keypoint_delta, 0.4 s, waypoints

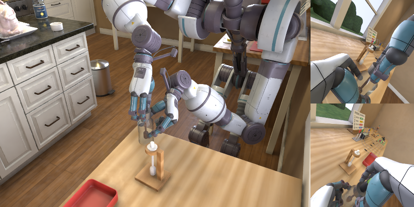R -46 497 713, 0 100 0, -30 0 -95, 42, tips 21 26 153, 30 88 155, 6 89 154. L -37 575 716, -79 46 -40, -47 -4 88, 32, tips 22 -21 153, 22 -92 154, 9 -56 79. Base. Camera 636, -1 54 84, 100 1 0

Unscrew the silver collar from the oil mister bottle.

R500500499532500464466499532t501501501i500500500 L500500500508500486494499512t503466491i505534490m500500500 B500500500
